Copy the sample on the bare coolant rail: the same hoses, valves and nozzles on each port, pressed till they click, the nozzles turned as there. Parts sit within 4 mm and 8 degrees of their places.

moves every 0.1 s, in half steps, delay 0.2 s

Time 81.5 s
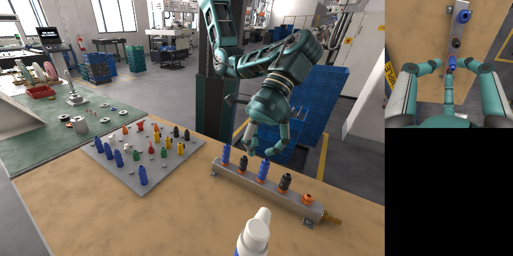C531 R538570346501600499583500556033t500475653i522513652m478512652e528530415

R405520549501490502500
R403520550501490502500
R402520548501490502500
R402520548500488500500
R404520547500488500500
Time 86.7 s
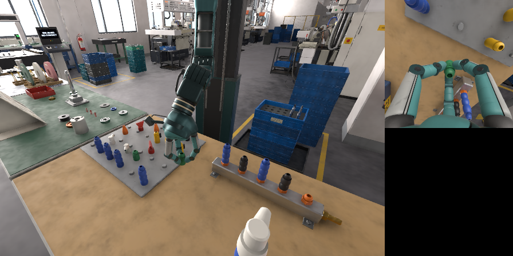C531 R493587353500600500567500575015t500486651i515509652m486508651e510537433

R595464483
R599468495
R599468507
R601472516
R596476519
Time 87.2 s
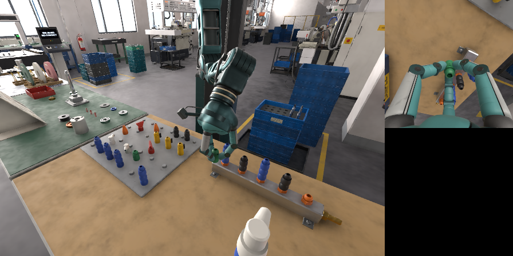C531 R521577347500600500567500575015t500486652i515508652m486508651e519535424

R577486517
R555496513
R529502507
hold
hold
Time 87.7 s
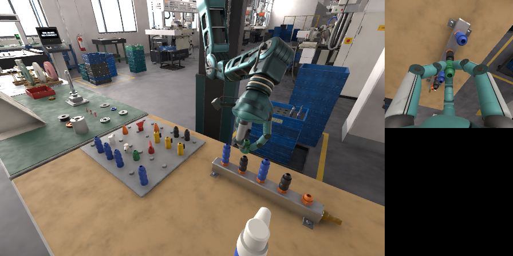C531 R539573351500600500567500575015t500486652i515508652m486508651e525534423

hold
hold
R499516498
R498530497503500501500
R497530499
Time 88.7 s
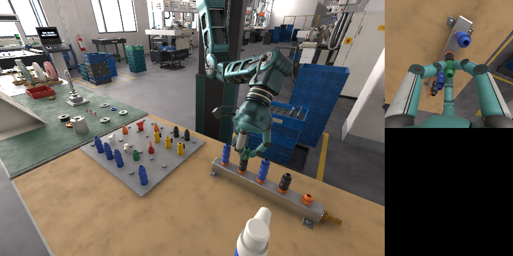C531 R539580351500600501567499575015t500486651i515508651m486508651e524534423

R498520501
R499522503
R499522503
hold
hold
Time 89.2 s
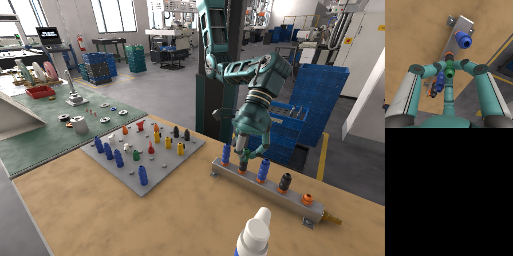C531 R539582351500600500567500575015t500486651i515508651m486508651e524534423

R501502497500500500500
hold
hold
hold
hold
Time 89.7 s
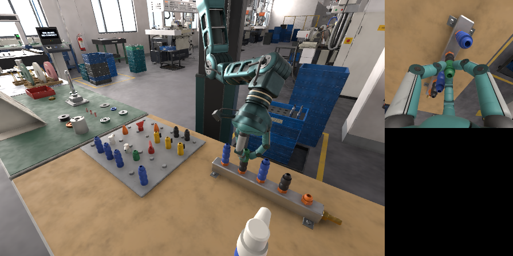C531 R539581351500600500567500575015t500486651i515508651m486508651e524534424

R500500500
hold
hold
hold
hold
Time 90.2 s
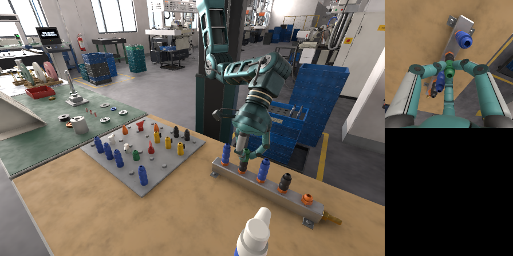C531 R539581351500600500567500575015t500486651i515508651m486508651e524534424

Rt500515492i481489488m519489488
Rt500503499i496498499m504498499
Rt500499500i501500500m499500500
Rt500499500
Rt500499499i501501499m499501499
Rt500498499i501501499m499501499
Rt500492500i506503500m494503500
Rt500492501i506504501m494504501
Ri504502501m496502501
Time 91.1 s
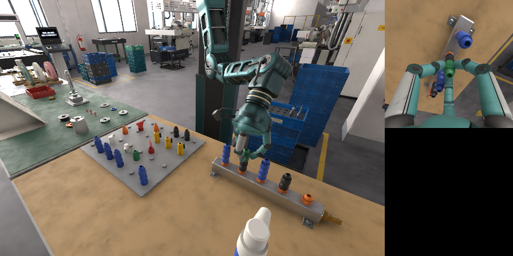C531 R539581351500600500567500575021t500482651i517510651m483510651e524534424

hold
R500492500
R500470500
R493446500
R478424500
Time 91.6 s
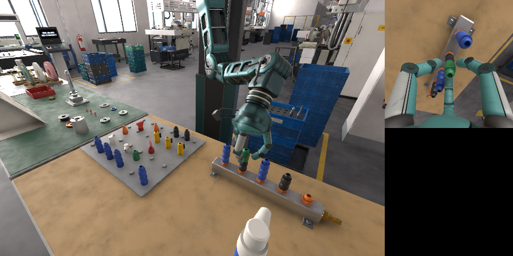C531 R539580351500600500567500575034t500475652i522513652m478513652e524534423

R456422499
R424450496
R399484494
R392508495
R392520495
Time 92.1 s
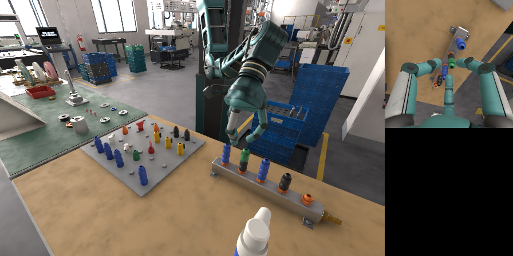C531 R530565350500600500567500575034t500475652i522513652m478513652e522533421

R395530495
R396532494
R396534494
R396534494
R395534495
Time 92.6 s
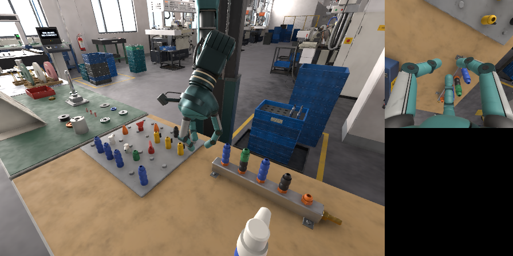C531 R501570349501600501567499575034t500475652i522513652m478513652e512535424

R395534495
R396534494
R405530495
R424524496
R449516496
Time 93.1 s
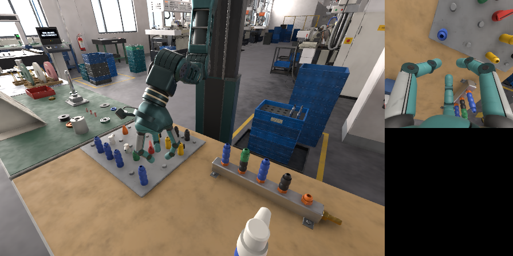C531 R470580347501600501567499575034t500475652i522513652m478513652e501533421

R477508499
hold
R503498501498500501500
hold
R500500500
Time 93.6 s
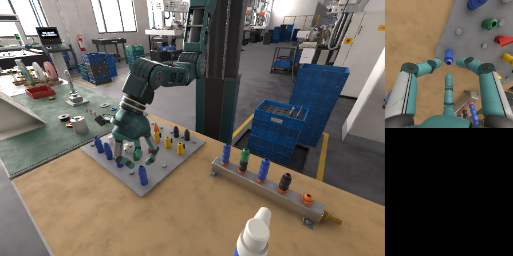C531 R461583347500600500567499575034t500475652i522513652m478513652e499532420

R499508498
R500526500
R502538499
R503544501
R500538500
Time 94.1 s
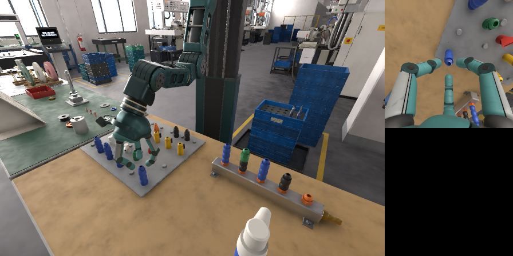C531 R461587347500600500567500575034t500475652i522513652m478513652e499533421

R500528500
R500516500
R500508500
hold
hold
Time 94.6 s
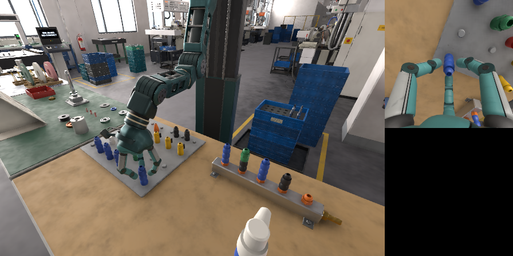C531 R461594347500600500567500575034t500475652i522513652m478513652e499533421

Rt500504500i497498500m503498500
Rt500505500i496498500m504498500
Rt500505500i496498500m504498500
Rt500505500i496498500m504498500
Rt500505500i496498500m504498500
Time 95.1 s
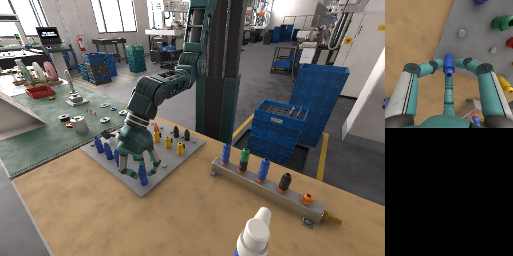C531 R461594347500600500567500575027t500479652i520511652m481511652e499533421

Rt500505500i496498500m504498500
Rt500501500i496498500m504498500
Rt500503498i496498498m503498498
Rt500513493i484491491m516491491
Rt500523487i473485481m526485481
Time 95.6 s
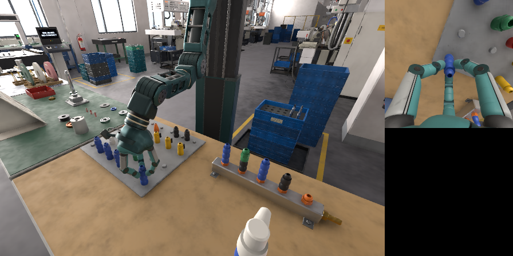C531 R461594347500600500567500575019t500483653i516509653m485509653e499533421

Rt500526485i469482477m530483477
hold
Rm529483478
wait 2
R506484498
R519470492500498500500
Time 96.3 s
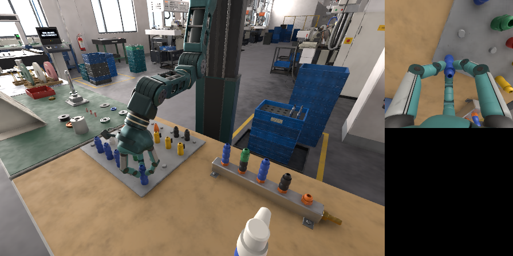C531 R461594347500600500567500575015t500485652i515509652m486508651e499533421

R548470479500496500500
R578480465500492500500
R595484459500492500500
R598484459500492500500
R596484460502492499500
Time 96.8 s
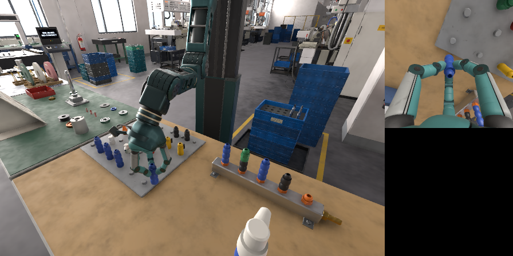C531 R476588340500600499563501578015t500485652i515509652m486508651e504532418

R594486464502490499500
R595484466500490500500
R598484469500492500500
R600484472499492498500
R601484477499490498500
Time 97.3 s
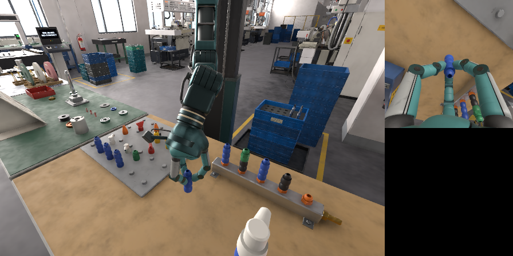C531 R499584332499600500557500582015t500485652i515509652m486508651e510530413

R600484480500490500500
R600484482502492499500
R601484484501492497500
R601484488499490498500
R602484493500490500500
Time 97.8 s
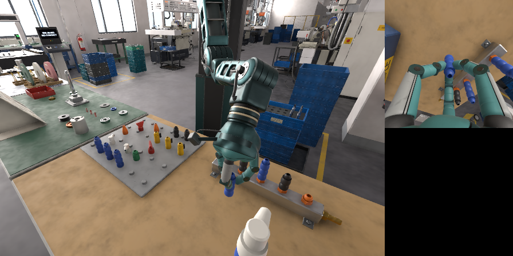C531 R529580325500600500550500587015t500485652i515509652m486508651e523525405

R603484494500492500500
R603486497500492500500
R604486499500490500500
R603488502499490498500
R599492502499492498500
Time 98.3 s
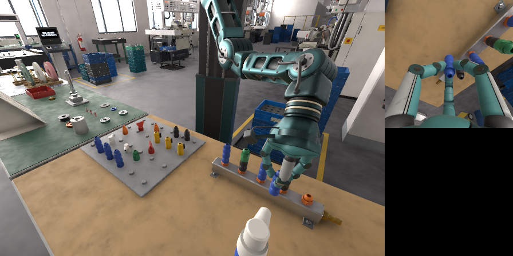C531 R557576324499600500542500591015t500485652i515509652m486508651e536518400

R580500503502494499500
R556504503502496499500
R528504502
R510502500499498498500
hold
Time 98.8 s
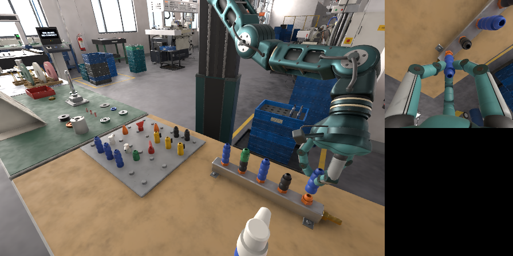C531 R575576325500600500537500593015t500485652i515509652m486508651e546511397

hold
hold
hold
R499516498501500502500
R499530498502500503500
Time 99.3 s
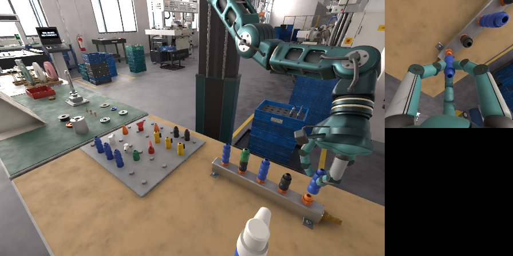C531 R575576325501600500537500593015t500485652i515509652m486508651e547510397

R500528500
R500520500
R500516500
R500514500
R500512500
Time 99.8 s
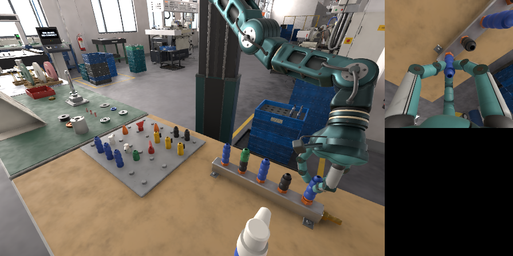C531 R575582324499600501537499593015t500485652i515509652m486508651e548507394

R498512501
R498514501
R498516501
Ri470482477m528483479
R498516501
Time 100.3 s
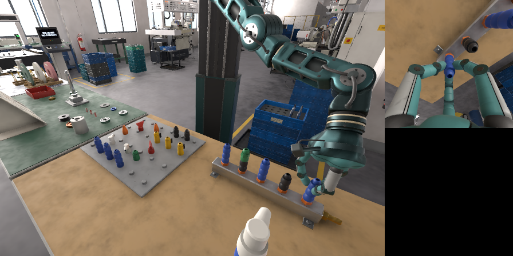C531 R575584324499600500537500593015t500485651i515509651m486508651e549505393

hold
hold
R502504496500500500500
hold
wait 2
R501502497500500500500
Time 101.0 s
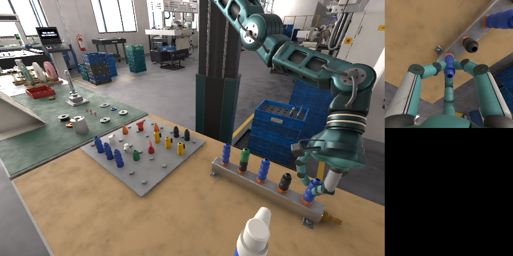C531 R575584324499600500537500593015t500485651i515509651m486508651e549505393

hold
hold
hold
R499500498
Ri470481477m528483479
Ri471481477m528483479
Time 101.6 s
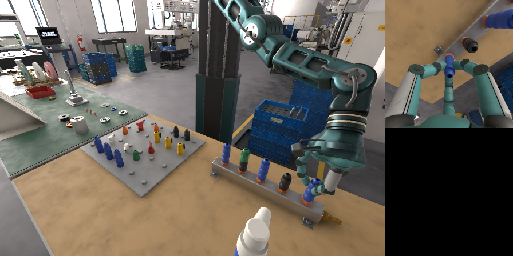C531 R575584324499600500537500593015t500485652i515508651m486508651e549506393

Ri470481477m528483479
Ri471481477m528483479
Rt500514493i482489489m517490490
Rt500501499i498499499m502499499
Rt500499500i501500500m499500500
Rt500499500i501500500m499501500
Rt500499500i501500500m499501500
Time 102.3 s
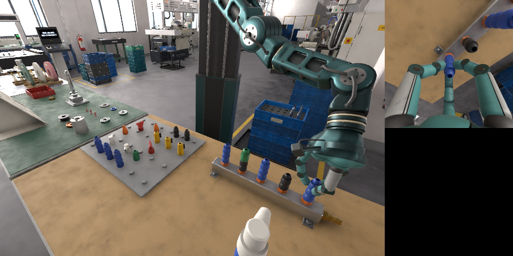C531 R575584324499600500537500593019t500483652i517510652m484509652e549506394

R500502500t500498500i501501500m499501500
Rt500493500i505503500m495503500
Ri506503500m494503500
Rt500495500i504502500m496502500
R500500500i501501500
R500490500
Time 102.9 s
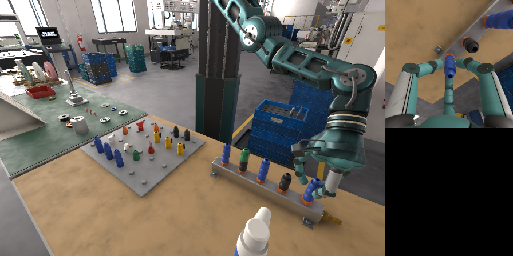C531 R575584324499600500537500593032t500476652i522513652m479512652e549506394

R498468501m500500501
R490448507502502499500
R474438518
R458436527500504500500
R437452543501506502500
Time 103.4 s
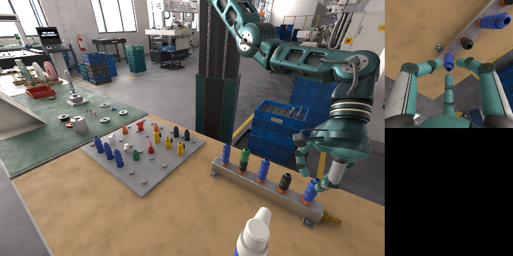C531 R574576325500600501538500593034t500475652i522513652m478513653e547510396

R419472556501506502500
R409492562500508500500
R405502563500508500500
R405510563503508501500
R407514562503508501500
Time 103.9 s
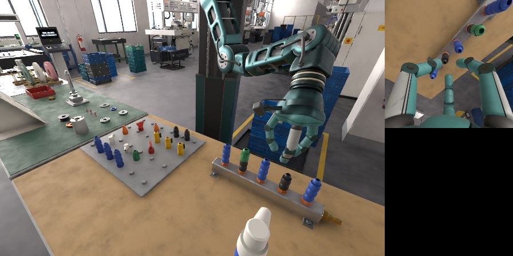C531 R552567340500600499543501590034t500475652i522513652m478512653e531528413

R408516561501508502500
R407516562501508502500
R407514562501508502500
R408514561500508500500
R408514561500508500500
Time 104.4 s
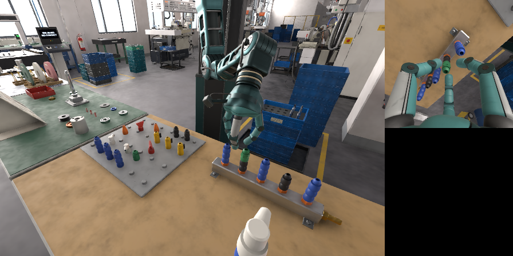C531 R530571355500600500549500587034t500475652i522513652m478512653e521536427

R408514561501508502500
R408516561501508502500
R411520561500508500500
R411524561500508500500
R413530557501508502500
